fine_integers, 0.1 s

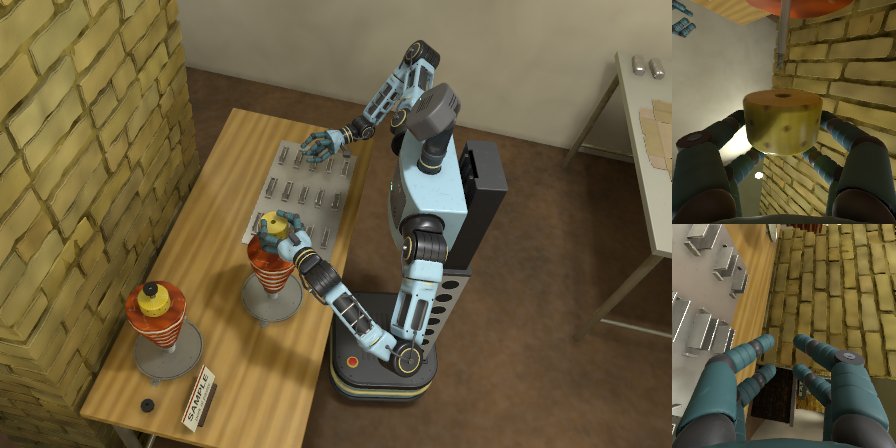R 376 -306 181, 87 46 -18, 16 8 98, 19, tips 19 -18 131, 19 18 131, -19 18 131, -19 -17 131. L 464 179 401, 58 -81 -12, 80 59 -12, 69, tips 19 41 131, 19 -44 131, -19 -23 129, -19 23 129. Base. Camera 421 1056 1531, -8 -61 -78, -99 0 10
37619,-30612,18146,10350,17228,14356,1894,1863,-1759,13121,1857,1755,13124,-1857,1756,13055,-1857,-1723,13068,46385,17903,40057,7124,16098,-7923,6919,1868,4106,13090,1857,-4433,13114,-1857,-2316,12948,-1857,2315,12945,0,0,0

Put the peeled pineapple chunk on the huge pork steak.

37606,-30605,18159,10339,17230,14351,1927,1863,-1777,13126,1857,1724,13082,-1857,1765,13049,-1857,-1721,13080,46104,16356,39011,7347,14669,-7433,5444,1868,3606,13090,1857,-3333,13114,-1857,-3216,13048,-1857,3216,13045,0,-7,-2
